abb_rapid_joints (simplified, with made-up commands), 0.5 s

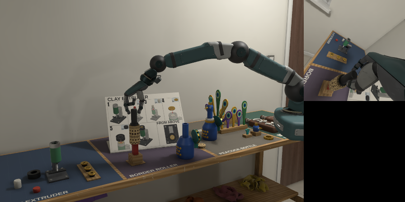R joints -16 52 50 40 0, 786 223 1045, 0 0 -100, 96 27 0, 17, tips 13 24 124, 17 69 126, 7 45 69. Torso joints 634. Base. Camera 431 1407 1328, 22 -96 -19, -98 -22 -2
MoveAbsJ [-15.9,52.4,50.5,40.0,0.1], v10, fine, tool0;
g_MoveTo 17.5;
Set_thumb [12.8,24.4,124.2];
Set_index [17.1,69.0,125.5];
Set_middle [6.7,44.6,69.3];
Set_torso [634.2];
Set_base [0.0,0.0,0.0];

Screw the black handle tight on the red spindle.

MoveAbsJ [-15.9,52.4,50.4,40.0,0.1], v10, fine, tool0;
g_MoveTo 0.0;
Set_thumb [6.1,41.3,123.6];
Set_index [25.4,51.7,122.7];
Set_middle [6.6,44.6,68.5];
